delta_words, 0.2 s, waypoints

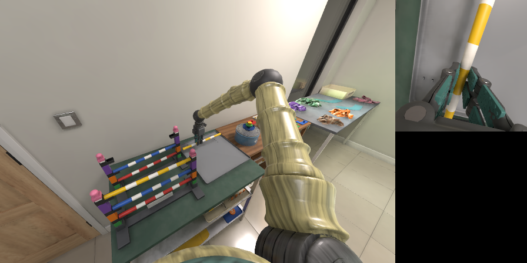R 8 668 813, -1 100 0, 54 0 -84, 17. Base. Camera 744, 0 57 82, 100 0 0

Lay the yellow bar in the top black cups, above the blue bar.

R left 47 up 22 near 10 tipaway 0 close 7 B500500500
